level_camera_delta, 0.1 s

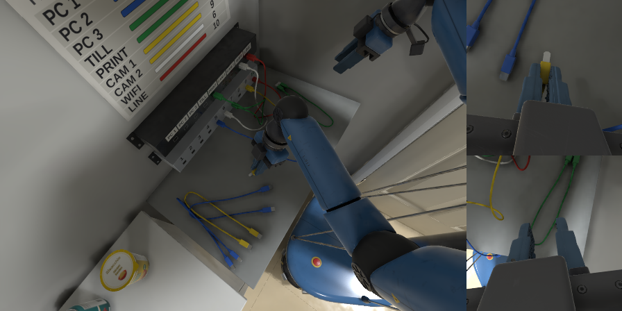R 239 447 475, -46 87 14, 29 0 96, 28. L -2 601 239, -36 91 -22, -47 3 88, 11. Base. Camera 1464, -11 90 43, 99 13 0

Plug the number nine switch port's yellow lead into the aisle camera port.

R500500500500500500500 L510471500515519479489 B500500500
